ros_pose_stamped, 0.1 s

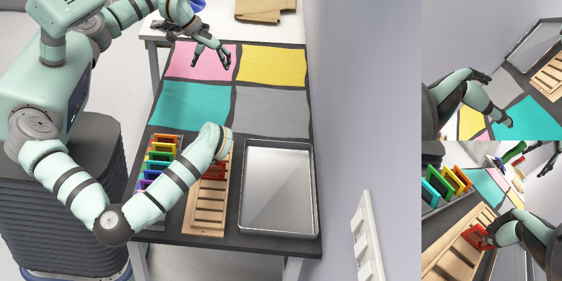R 539 -116 93, 0 0 -100, 0 100 0, 0, tips 13 32 105, 19 45 105, 8 45 106. L 500 137 232, 0 0 -100, -100 0 0, 81, tips 13 10 103, 18 -89 104, 3 -90 105. Base. Camera 628 -935 973, -8 71 -70, 99 11 0
right_pose: {position: {x: 0.5385, y: -0.1160, z: 0.0926}, orientation: {x: -0.001, y: 1.000, z: 0.002, w: 0.002}}
right_gripper: {position: 0.0000}
right_thumb: {thumb_x: 0.0134, thumb_y: 0.0325, thumb_z: 0.1046}
right_index: {index_x: 0.0187, index_y: 0.0445, index_z: 0.1048}
right_middle: {middle_x: 0.0076, middle_y: 0.0451, middle_z: 0.1056}
left_pose: {position: {x: 0.5001, y: 0.1368, z: 0.2325}, orientation: {x: 0.707, y: -0.707, z: -0.001, w: 0.001}}
left_gripper: {position: 0.0806}
left_thumb: {thumb_x: 0.0127, thumb_y: 0.0103, thumb_z: 0.1033}
left_index: {index_x: 0.0178, index_y: -0.0890, index_z: 0.1043}
left_middle: {middle_x: 0.0034, middle_y: -0.0895, middle_z: 0.1052}
base: {forward: 0.0000, left: 0.0000, turn_left: 0.000}

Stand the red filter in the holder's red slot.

right_pose: {position: {x: 0.5387, y: -0.1155, z: 0.1192}, orientation: {x: -0.001, y: 1.000, z: 0.002, w: 0.001}}
right_gripper: {position: 0.0005}
right_thumb: {thumb_x: 0.0175, thumb_y: 0.0642, thumb_z: 0.0878}
right_index: {index_x: 0.0156, index_y: 0.0266, index_z: 0.0951}
right_middle: {middle_x: 0.0039, middle_y: 0.0323, middle_z: 0.0987}
left_pose: {position: {x: 0.5001, y: 0.1370, z: 0.2324}, orientation: {x: 0.708, y: -0.707, z: -0.001, w: 0.000}}
base: {forward: 0.0002, left: 0.0000, turn_left: 0.000}
